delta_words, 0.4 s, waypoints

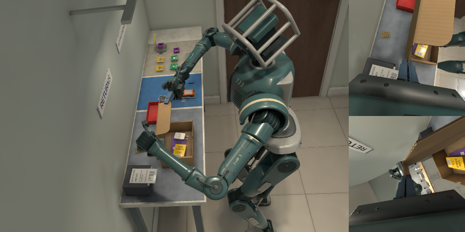R -175 1057 1163, -37 7 -93, 22 98 -1, 2. L -227 1105 933, 1 85 53, 100 1 -5, 2. Base. Camera 1285, -9 70 71, 99 13 0

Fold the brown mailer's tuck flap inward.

R left 3 down 25 tipaway 1 tipleft 34 close 2 L right 1 tipaway 1 tipright 1 close 2 B500500500
